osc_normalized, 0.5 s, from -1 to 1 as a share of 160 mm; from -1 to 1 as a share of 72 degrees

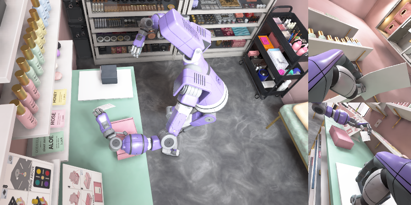R 413 -202 992, 8 24 -97, 30 92 26, 30, tips 15 25 124, 21 69 125, 4 69 125, -13 69 122. L 560 317 1024, 59 -70 -41, -26 31 -91, 0, tips 16 -42 124, 22 -52 125, 4 -52 125, -12 -47 122. Base. Camera 264 945 2180, -1 -54 -84, -99 -12 8

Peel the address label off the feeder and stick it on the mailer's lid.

[0.000, 0.000, 0.000, 0.000, 0.000, 0.000, 0.39, 0.000, 0.000, 0.000, 0.000, 0.000, 0.000, 0.000, 0.000, 0.000, 0.000, 0.000, 0.000, 0.000, 0.000, 0.000, 0.000, 0.000, 0.000, 1.00, 0.001, 0.010, 0.008, 0.000, 0.000, 0.000, 0.003, 0.004, -0.006, 0.000, 0.000, 0.000, 0.053, -0.121, 0.249]
